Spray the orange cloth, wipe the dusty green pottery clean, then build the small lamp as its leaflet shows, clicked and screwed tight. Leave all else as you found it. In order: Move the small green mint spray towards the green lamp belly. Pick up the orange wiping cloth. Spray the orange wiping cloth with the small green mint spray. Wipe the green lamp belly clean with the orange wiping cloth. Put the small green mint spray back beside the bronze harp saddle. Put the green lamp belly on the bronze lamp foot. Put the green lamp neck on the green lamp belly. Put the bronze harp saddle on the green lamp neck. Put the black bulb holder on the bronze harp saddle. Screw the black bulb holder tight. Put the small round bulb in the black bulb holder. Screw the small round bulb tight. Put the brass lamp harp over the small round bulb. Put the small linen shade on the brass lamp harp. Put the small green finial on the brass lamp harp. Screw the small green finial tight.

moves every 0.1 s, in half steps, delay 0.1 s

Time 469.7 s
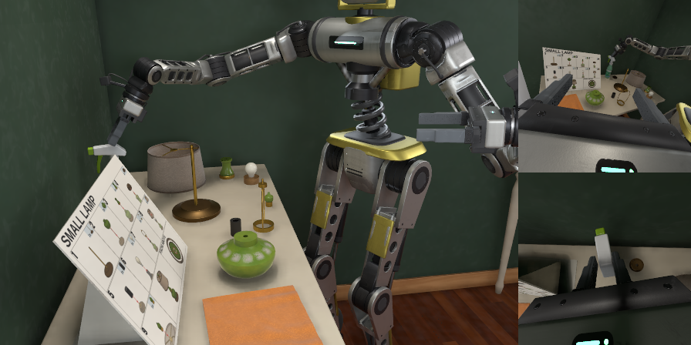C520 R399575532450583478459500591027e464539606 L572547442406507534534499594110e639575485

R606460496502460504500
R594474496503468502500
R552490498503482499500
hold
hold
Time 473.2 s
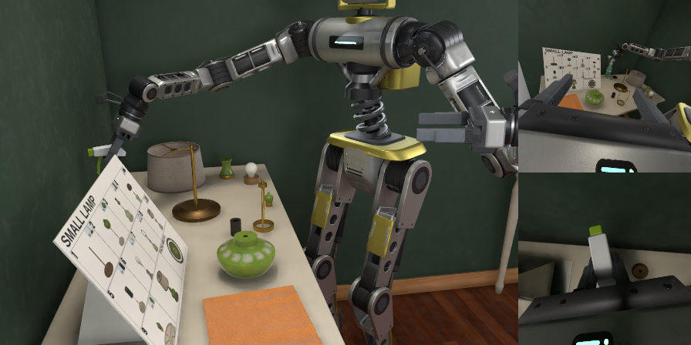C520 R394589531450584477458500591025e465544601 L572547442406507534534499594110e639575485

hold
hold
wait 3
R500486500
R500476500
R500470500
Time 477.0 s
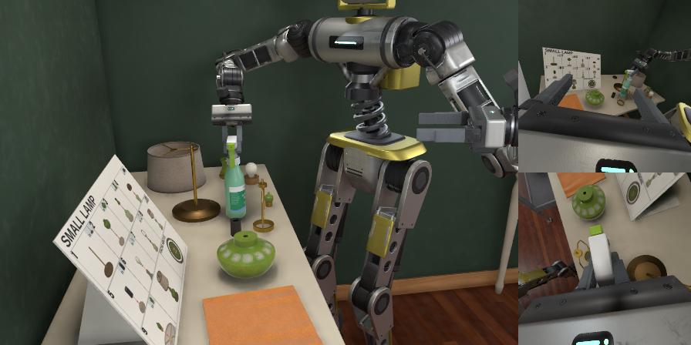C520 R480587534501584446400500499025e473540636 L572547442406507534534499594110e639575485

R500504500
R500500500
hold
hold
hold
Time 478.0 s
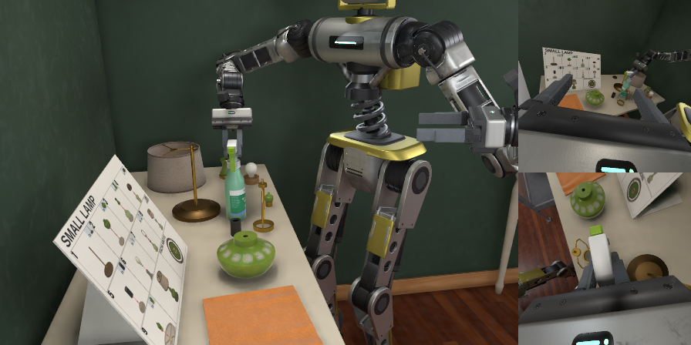C520 R480589534501584446400501499025e473541636 L572547442406507534534499594110e639575485

R502502501
hold
R502490508 L489512498497496498460
R501470520 L468534493492490494460
R497454527500502500500 L449554490489482491468
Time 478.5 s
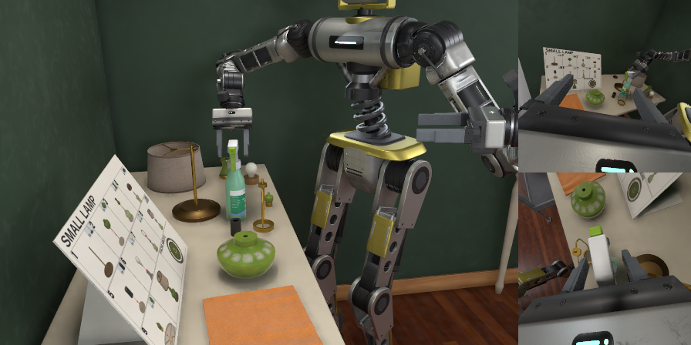C520 R480589535501584446400501499060e474540637 L571548441406508533533500594092e639576486

R494448527502504501500 L432570483484474487500
R477440513505514503500 L421580481484470484500
R451436491509530504500 L416578478485468483500
R427444473511542505500 L415576477489466481500
R410460462507548507500 L413574476492464480500e461522522
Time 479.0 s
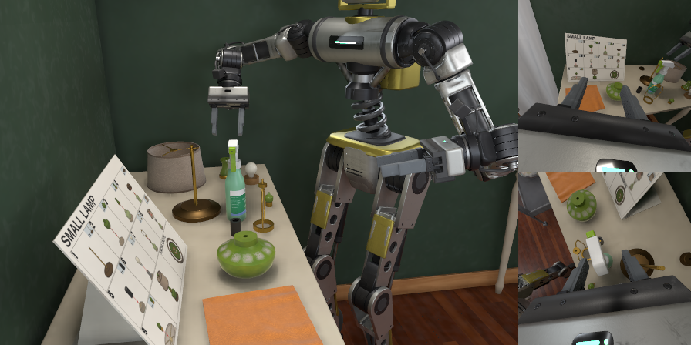C520 R475573539493586449401498511060e472534638 L552566437403523509511509599060e633581493

R403478457502548508500 L412570477494464479500e450524517
R401496458496544507500 L410566476497466479500
R406510461488536507500 L410566476503466478500
R414516467482530505500 L412566477507466476500
R433514474481522504500 L413566478511468473500
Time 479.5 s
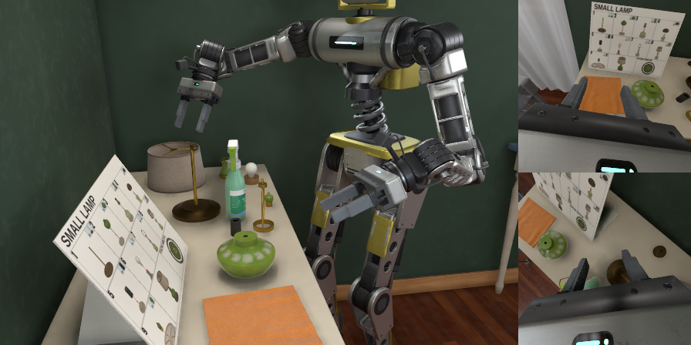C520 R449568528469584456414494550060e466538622 L528586430412541478482513597060e619587496

R452510482483514503500 L416568478517470471500
R471506490487508501500 L422572479521474468500
R486502496 L432574483523478465500e384482490
L444576487524484463500e388474488
R500500500499500502500 L452576492525490466500
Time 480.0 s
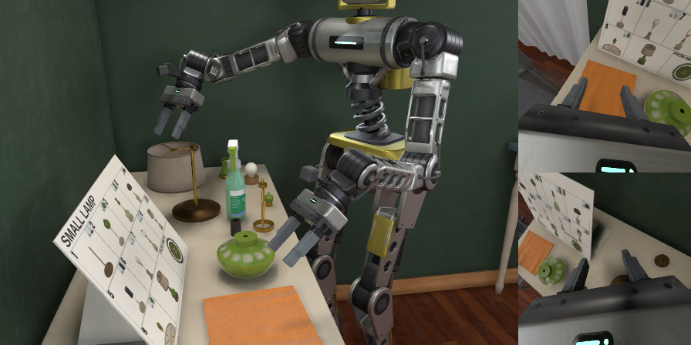C520 R438571523462578451421500561060e467541621 L506605424434568467461507592060e590587493

L466574494522494471500
L478568497517498478500
L488564499510498485500
L496560499504498493500
L500554500501500498500
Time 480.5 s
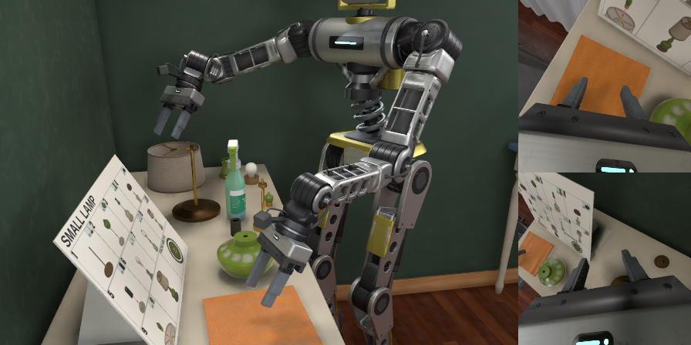C520 R437571523461578450421500561060e467541621 L498625422454586478457500590060e573579487

L501544498
L501528498
L500512500
hold
hold
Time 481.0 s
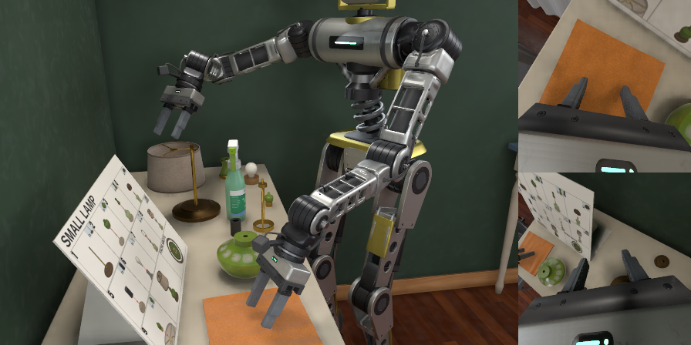C520 R437571523462578450421500561060e467541621 L498635422455587478457500590060e572578486

L500502500
L500516500
L497526501
L497522501
L497510501
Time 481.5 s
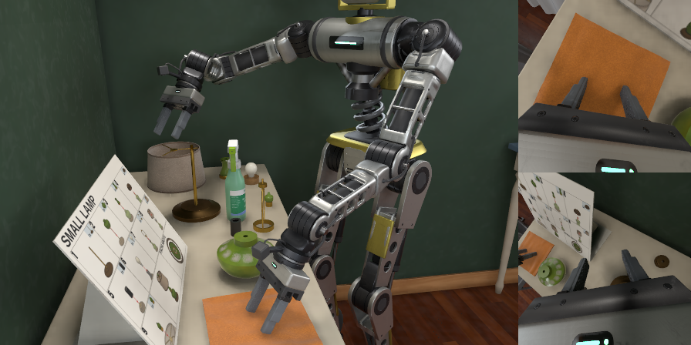C520 R438571523462578450421500561060e467541621 L497638422455587478457500590060e572578486

L500510500
L500510500503500499490
L502508501501500498490
L502508501501500498490
L501510503501500498490
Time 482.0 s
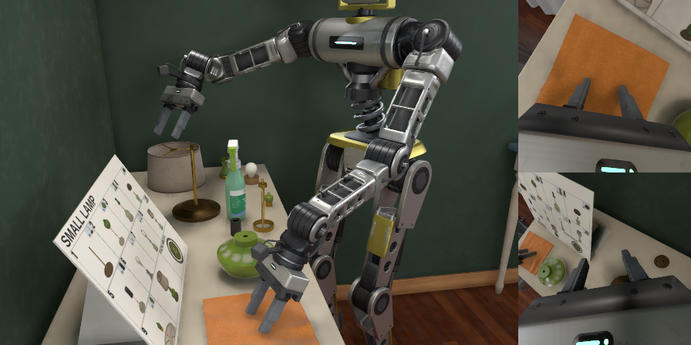C520 R438571523461578450421500561060e467541621 L497638422454586478457500590050e571577485

L501510503501500498490
hold
hold
L503510502501500498490
L503510502500500500490
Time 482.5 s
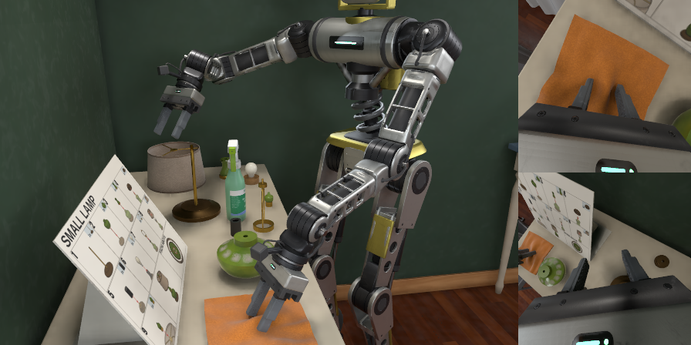C520 R438571523461578450421500561060e467541621 L497638422454586478457500590031e571577485

L503510502501500498490
L503510502501500498490
L503512502501500498490
L502512504501500498490
L502510504501500498494
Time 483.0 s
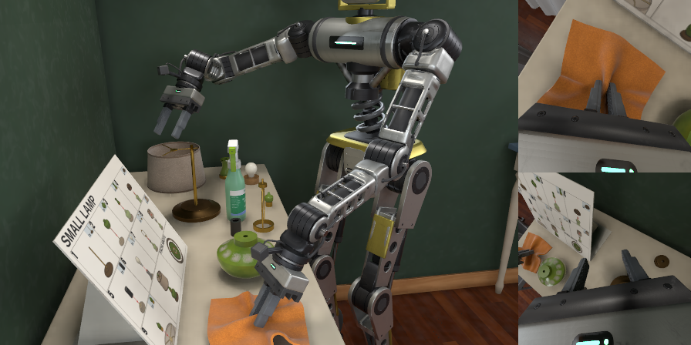C520 R438571523461578450421500561060e467541621 L497638422454586478457500590012e571577485

L503512502501500498494
L503512502
hold
hold
hold
hold
hold
hold
hold
hold
L503510502
hold
hold
L503512502
hold
hold
hold
hold
L503510502
hold
L503512502
hold
hold
hold
hold
hold
L503510502
hold
L503512502
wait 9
R527496503503512488534 L503482502
R557488509507524476500 L503452502
R582476514511532473500 L500426500501500498490
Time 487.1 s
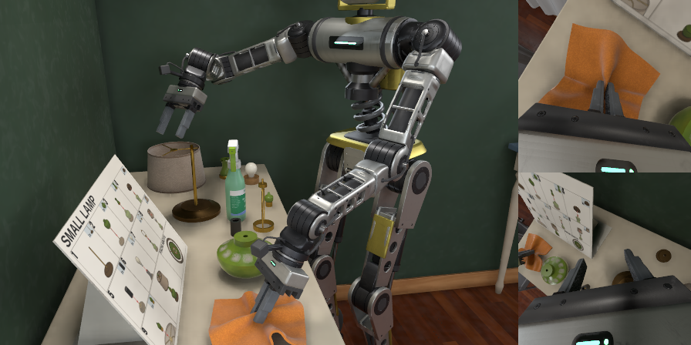C520 R442570524464581454425504566084e467541620 L497635422455586478457500590005e571578486

R600472519512538474500 L500418500
R609476520512540479500 L498414499
R610482518512540486500e488488439 L498414499
R609494520511542498500e484472430 L499412502502502501500
R604508524510546507500e487468419 L498412506502506501500
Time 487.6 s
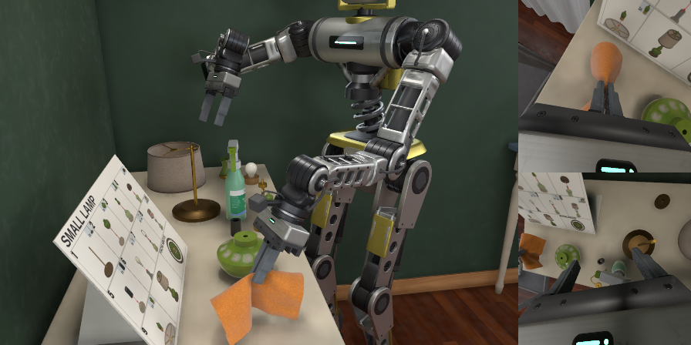C520 R469564529466591475454508589094e464540608 L497612422455587479457500590004e570577486

R588532523507544514500e494472415 L499414523505518503500e497490483
R569552519504540522500e499462411 L501416542508532506500
R548566518502536526500e503456413 L501418560509542508500
R529572517501530524500e510466420 L501418578511548509500
R516562513498522521500e516490436 L498426593509550508500
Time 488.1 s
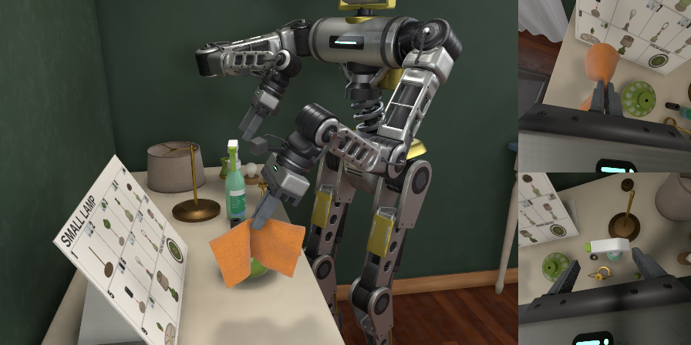C520 R488576535444582495490499599094e463530585 L497588433447585496482493598004e569575483

R507544507498514513500e513500458 L496436600506548509500
R502526504498508506500e508496477 L491448607503542509500
R501512503e506492487 L485460613503538507500
R502504501500500500500e502492494 L479472614499530504500
L472482614497524505500
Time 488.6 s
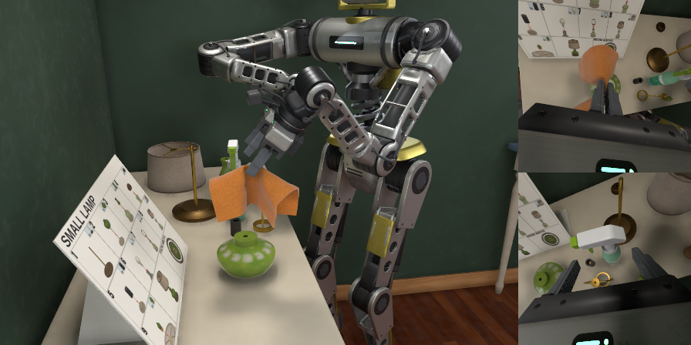C520 R490585536436577500499500600094e466528575 L494573461444581520521490597004e565575488

L466488609495518504500e487506542
L461492606494512501500e492504526
L460496596493508500500e489500524
L461498584494506498500e483496529
L468498565496504499500
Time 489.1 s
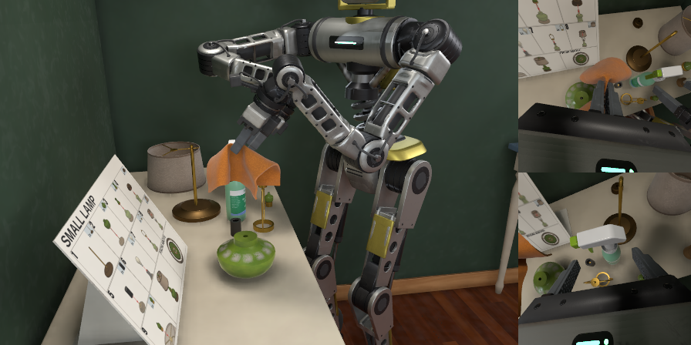C520 R490585536436577499499500600094e466527575 L484571489446581522533497594004e562576497

L477498542496500499500
L487500523
hold
L499500502
L500500500500502500500
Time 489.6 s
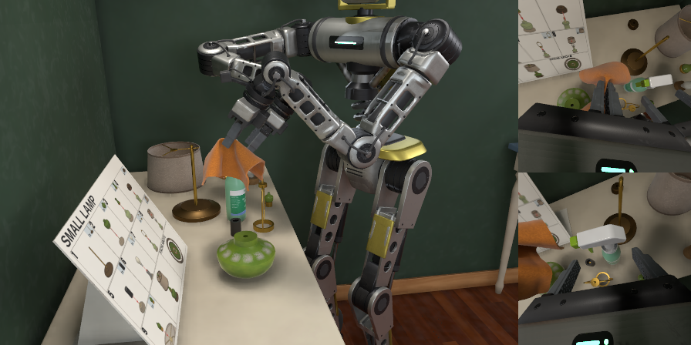C520 R490585536436577499499500600094e466527575 L480570498447582520533498594004e559575502

hold
hold
hold
hold
hold
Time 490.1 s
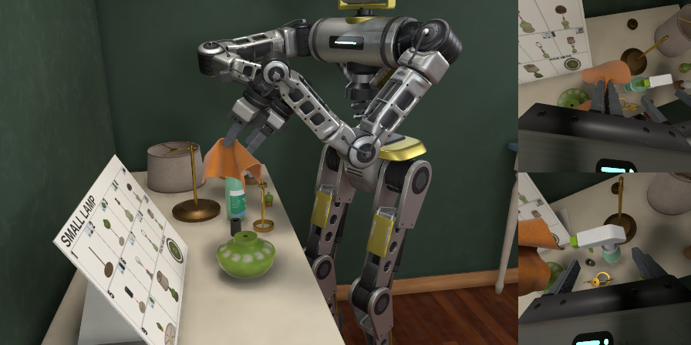C520 R490585536436577499499500600094e466527575 L480571498447582520534498594004e559575502

hold
hold
hold
hold
hold
